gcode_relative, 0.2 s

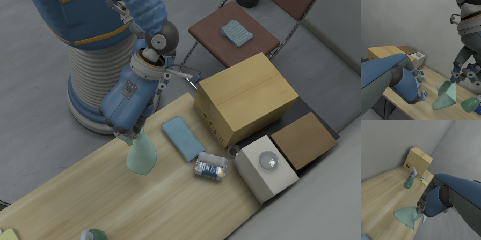R 691 -246 1045, 0 0 -100, 18 -98 0, 0, tips 25 62 199, 32 84 201, 11 72 101, -19 69 90. L 567 -103 1003, 50 -58 -64, -76 -65 0, 21, tips 27 -42 198, 28 -107 200, 11 -70 120, -18 -65 107. Camera 1036 -417 1915, -30 32 -90, 61 79 7

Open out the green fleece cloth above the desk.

T2 G91 G1 X0.0 Y0.0 Z0.0 A0.0 B0.0 C0.0 S21.1
